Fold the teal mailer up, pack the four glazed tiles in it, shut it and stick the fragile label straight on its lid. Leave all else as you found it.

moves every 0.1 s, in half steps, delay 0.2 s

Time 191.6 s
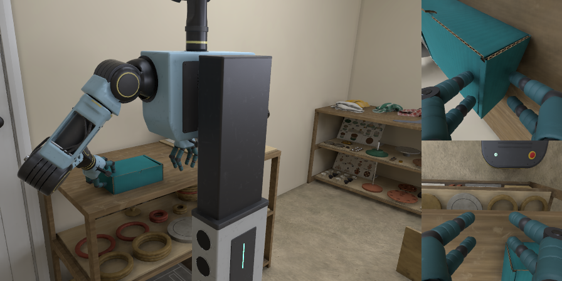C516 R476618560496600502428499431041t519471631i519529631m481529631r481470631e551563582 L400624542516566573454571446042t519529631i519470632m481471631r481529631e404573428

R502500500499500498500 L497468493497502503500i500508499
L497428479490504506500i500508499
L501392459479508509500i500504500
L517382436459514515500i500498500
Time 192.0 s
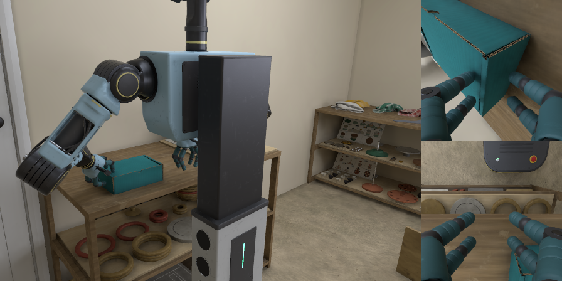C516 R479618561500600500426500432041t519471631i519529631m481529631r481470631e553561582 L400622542516567573453570446039t519529631i519473631m481471631r481529631e404573428

L532398417442518521500i500496501
L544450401430522525500i500496500
L554504392428522526500
L559546391432522525500
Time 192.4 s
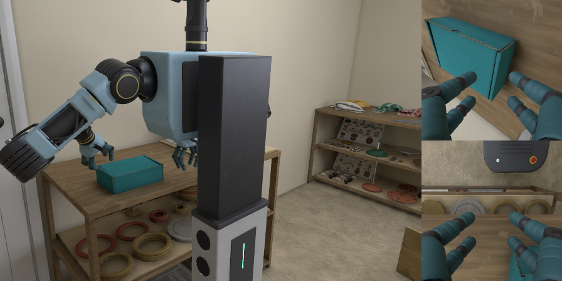C516 R479618561500600500426500432041t519471631i519529631m481529631r481470631e553561582 L403604530514584553443550435039t519529631i519473631m481471631r481529631e396563424

L558566393437520522500
L550566409446516518500
L542554428456512514500
L527534455471508508500
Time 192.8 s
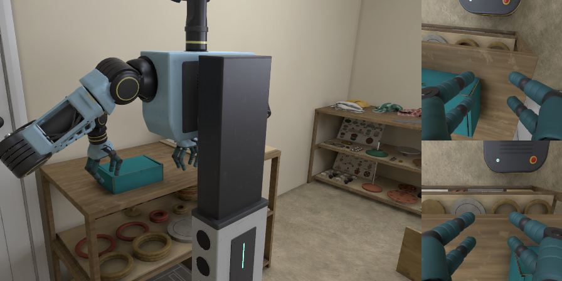C516 R479618561500600500426500432041t519471631i519529631m481529631r481470631e553561582 L412612511505599516430515430041t519529631i519471631m481471631r481529631e393562427

hold
hold
hold
hold
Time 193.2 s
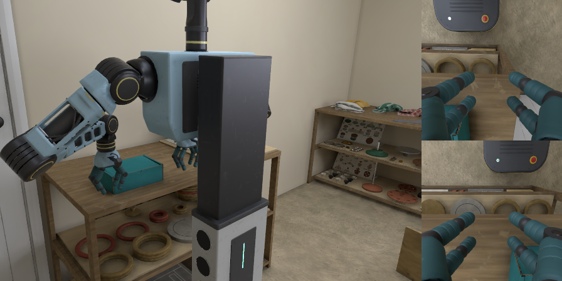C516 R479618561500600500426500432041t519471631i519529631m481529631r481470631e553561582 L416618503500600501426501432041t519529631i519471631m481471631r481529631e395565430

hold
B498497502
B495494505
B493490507
B491487509
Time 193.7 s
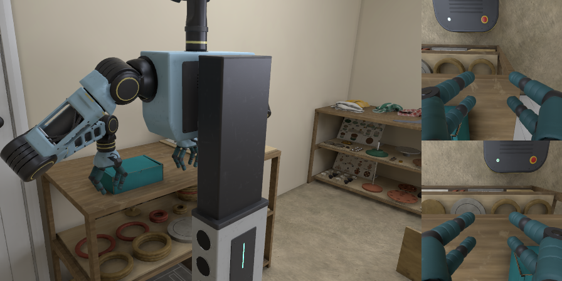C516 R479618561500600500426500432041t519471631i519529631m481529631r481470631e553561582 L416618503500600500426500432041t519529631i519471631m481471631r481529631e395565430

B488484511
B486482514
B484478516
B482475519
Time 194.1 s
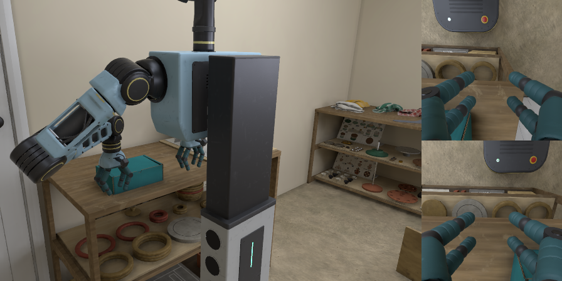C516 R484618561500600500428500430041t519471631i519529631m481529631r481470631e557561584 L422618502500600500428500430041t519529631i519471631m481471631r481529631e403565428

B480472521
B478469523
B475466524
B474463526
